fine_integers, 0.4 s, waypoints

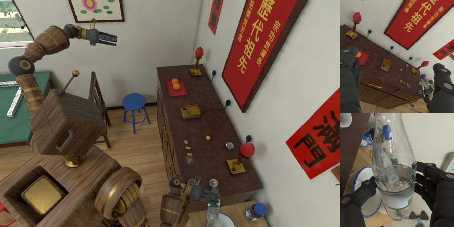R 377 -580 68, 22 -97 -14, -13 -17 98, 56, tips 0 -39 145, 23 34 146, 0 35 146, -23 35 146. L 663 356 586, 64 -73 -24, -55 -65 52, 126, tips 0 76 145, 23 -74 147, 0 -74 147, -23 -74 147. Camera -46 -501 1191, 55 33 -77, 56 -83 5
37677,-58019,6761,17137,560,2874,5618,0,-3902,14454,2303,3403,14631,0,3485,14627,-2303,3462,14636,66280,35599,58561,19728,-2892,11782,12610,0,7570,14488,2303,-7407,14654,0,-7407,14654,-2303,-7407,14654

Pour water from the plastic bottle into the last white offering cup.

37667,-58006,6823,17125,584,2850,4135,0,-1952,14037,2303,2307,14443,0,2368,14442,-2303,2407,14443,66304,35624,58546,19723,-2896,11780,12610,0,7575,14486,2303,-7410,14652,0,-7410,14652,-2303,-7410,14652
